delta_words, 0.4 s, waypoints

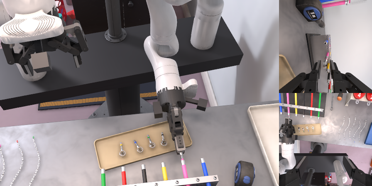R -174 455 385, 0 100 0, -97 0 -23, 85. L 98 710 336, 12 14 -98, -6 -99 -15, 24. Camera 1609, -1 82 57, 100 1 0

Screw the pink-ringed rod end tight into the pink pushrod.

R right 0 tipaway 0 L down 3 tipaway 3 cw 4 tipright 28 close 16
